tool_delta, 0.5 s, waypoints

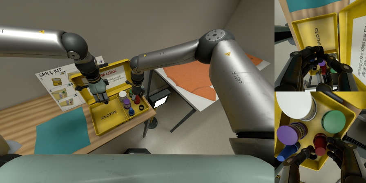R -1 577 393, -1 100 1, 51 0 86, 38, tips 0 -28 145, 23 25 146, 0 27 147, -23 25 147. L -196 447 303, 0 100 -1, -25 1 97, 17, tips 0 17 145, 23 -11 145, 0 -17 147, -23 -11 145. Base. Head 0 52. Camera 648, 0 79 61, 100 0 0

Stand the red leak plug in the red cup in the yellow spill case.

R496500469500500500499t500499500i500500500m500499500r500501500 L464496509500500500485t500493498i500500500m500509497r500500500 B500500500
